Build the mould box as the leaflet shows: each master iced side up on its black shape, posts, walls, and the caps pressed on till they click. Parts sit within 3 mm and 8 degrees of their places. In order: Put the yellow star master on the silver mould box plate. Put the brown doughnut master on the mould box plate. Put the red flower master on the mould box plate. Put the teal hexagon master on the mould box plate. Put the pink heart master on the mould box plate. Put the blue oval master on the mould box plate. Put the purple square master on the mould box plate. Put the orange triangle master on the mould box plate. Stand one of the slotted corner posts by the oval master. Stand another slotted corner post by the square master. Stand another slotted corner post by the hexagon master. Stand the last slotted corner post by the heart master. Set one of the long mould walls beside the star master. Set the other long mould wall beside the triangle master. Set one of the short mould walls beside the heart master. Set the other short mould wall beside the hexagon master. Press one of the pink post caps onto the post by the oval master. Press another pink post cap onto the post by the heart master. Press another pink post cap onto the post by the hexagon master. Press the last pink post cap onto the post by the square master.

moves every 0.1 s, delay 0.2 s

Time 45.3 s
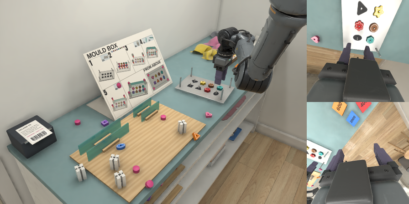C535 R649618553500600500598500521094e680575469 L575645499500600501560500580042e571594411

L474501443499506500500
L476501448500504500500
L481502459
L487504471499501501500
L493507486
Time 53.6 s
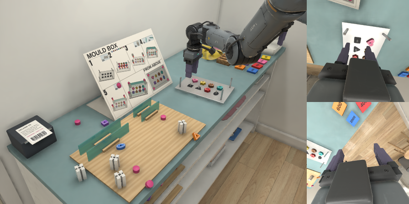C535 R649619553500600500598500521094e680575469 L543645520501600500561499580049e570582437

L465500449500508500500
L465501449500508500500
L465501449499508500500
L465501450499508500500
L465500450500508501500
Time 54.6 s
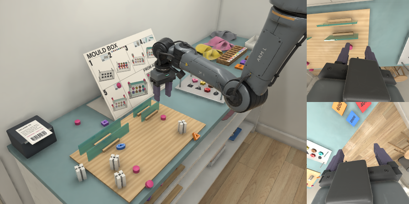C535 R649619553500600500598500521094e680575469 L505645464501600500582499557049e565595399

L466500450500508501500
L465500450500508500500
L466500451499508500500
L467500451499507501500
L467500451500506501500
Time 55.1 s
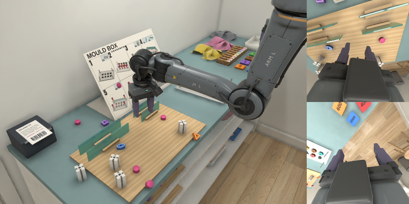C535 R649619553500600500598500521094e680575469 L488645439501600501589499545049e566595394

L469501455500504500500
L474503462
L483506474
L491508486
L496507495
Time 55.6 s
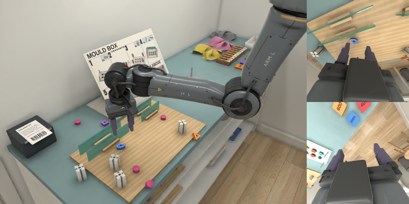C535 R649619553500600500598500521094e680575469 L471646414501600500593499537049e559594394

hold
hold
L500500500
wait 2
L500503500500501500500
L500506500500502500500
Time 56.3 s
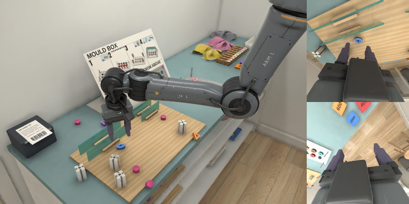C535 R649619553500600500598500521094e680575469 L470648413500600500593500538049e558594394

L500514500
L500523500
L500526500
L500524500
L500517500
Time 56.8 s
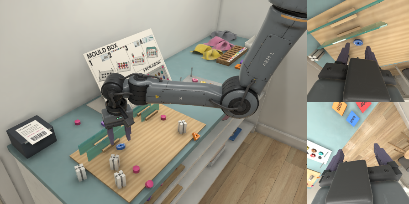C535 R649619553500600500598500521094e680575469 L470656413501600500593499536049e558594395

L500509500500500501460
L500503500500500501460
L500501500500500500460
hold
L500499500500500500463
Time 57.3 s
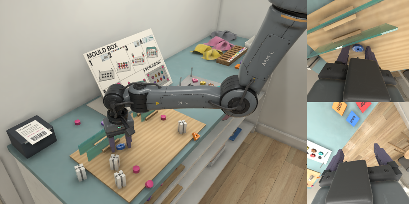C535 R649619553500600500598500521094e680575469 L470662413500600500593500536044e558594395

hold
hold
hold
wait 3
L502495502
L505488505500499500500
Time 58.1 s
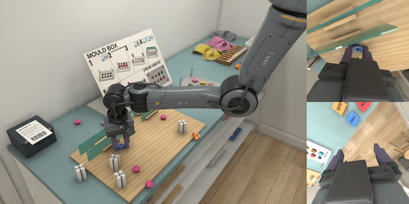C535 R649619553500600500598500521094e680575469 L470662413500600500593500536033e558594395

L514482513500497500500
L525479522500495500500
L536485531500493499500
L544494537500492499500
L547500541500491499500
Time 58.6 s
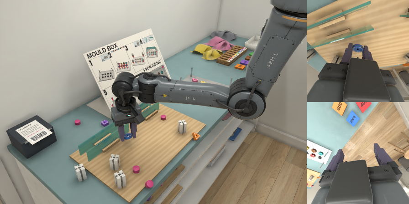C535 R649619553500600500598500521094e680575469 L480653422500600500590500543033e566596393

L547501541500491500500
L546500541500491500500
L546500541501491499500
L546500542501491499500
L547500542500491500500
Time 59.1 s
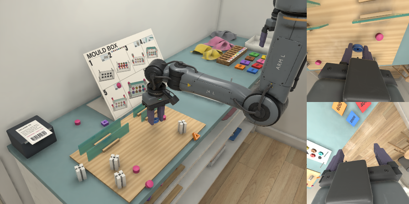C535 R649619553500600500598500521094e680575469 L507653445500600500582500558033e576596388

L547500540500491500500
L546500540501491499500
L546500542501491499500e492500514
L546499542500491500500
L546499541500491500500
